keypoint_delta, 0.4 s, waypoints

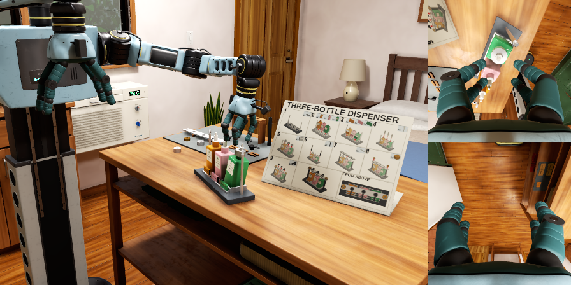R -274 165 777, 0 100 0, 74 0 67, 112, tips 19 -66 131, 19 66 131, -19 66 131, -19 -66 131. L 74 356 1159, -15 99 6, -64 -5 -77, 43, tips 18 30 131, 19 -30 131, -19 -30 131, -19 29 131. Base. Camera 548, 0 31 95, 100 -1 0

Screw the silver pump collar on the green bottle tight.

R500500500500500500500500500 L505535502479494512506501497t500500500i500500500m500500500r500500500 B500500500
